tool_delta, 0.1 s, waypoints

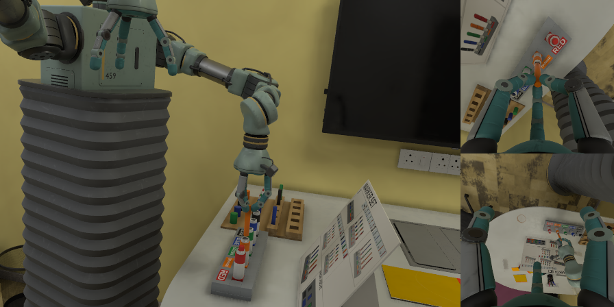R -192 17 794, 0 100 0, 52 0 85, 142, tips 0 -82 147, 71 41 147, -71 41 147. L 77 338 954, 0 100 0, -58 0 -81, 8, tips 0 13 146, 10 -6 146, -11 -6 146. Base. Camera 534, 2 21 98, 100 -9 0

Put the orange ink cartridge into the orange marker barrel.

R500501500500500500500 L500500512500500500492t500490495i487507492m512508493 B500500500
